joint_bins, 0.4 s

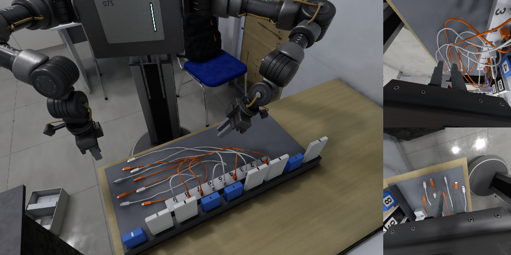R joints 103 15 -113 100 -68 9 63, 516 -125 938, 0 0 -100, -93 -35 0, 20. L joints 81 65 -96 112 -54 17 46, 436 287 908, -3 -57 -82, 100 -6 0, 19. Torso joints 746. Base. Camera 976 181 1529, -68 0 -74, 6 100 -5

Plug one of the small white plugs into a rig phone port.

124 125 128 128 129 124 131 46 126 117 130 145 131 100 133 43 128 128 128 128
